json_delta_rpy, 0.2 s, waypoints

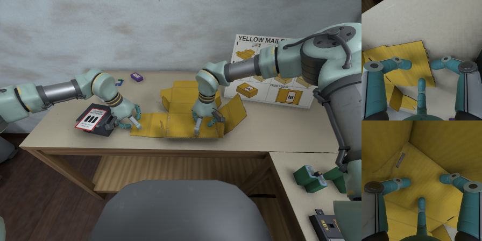R 525 -90 12, -2 1 -100, -7 100 1, 61, tips 0 -34 140, 42 25 142, -29 17 141. L 531 201 9, 7 -28 -96, -22 93 -29, 43, tips 0 29 132, 26 -15 132, -26 -15 132. Base. Head 0 48. Camera 99 3 517, 67 0 -74, 0 -100 0

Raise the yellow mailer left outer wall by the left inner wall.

{"right": {"position": {"x": -3.5, "y": -1.8, "z": -17.6}, "rotation": {"roll": -0.9, "pitch": -1.0, "yaw": 0.1}, "grip": 0.49, "thumb": {"thumb_x": 0.0, "thumb_y": -15.2, "thumb_z": 3.5}, "index": {"index_x": -13.6, "index_y": -9.1, "index_z": 1.0}, "middle": {"middle_x": -13.1, "middle_y": 7.0, "middle_z": 3.5}}, "left": {"position": {"x": 4.4, "y": -5.2, "z": -0.4}, "rotation": {"roll": -0.3, "pitch": 0.2, "yaw": 0.0}, "grip": 0.32, "thumb": {"thumb_x": 0.0, "thumb_y": 1.5, "thumb_z": 0.8}, "index": {"index_x": 0.2, "index_y": -0.3, "index_z": -0.3}, "middle": {"middle_x": -0.1, "middle_y": 0.0, "middle_z": 0.0}}, "base": {"forward": 0.1, "left": 0.0, "turn_left": 0.0}, "head": {"pan": -0.1, "tilt": 0.0}}
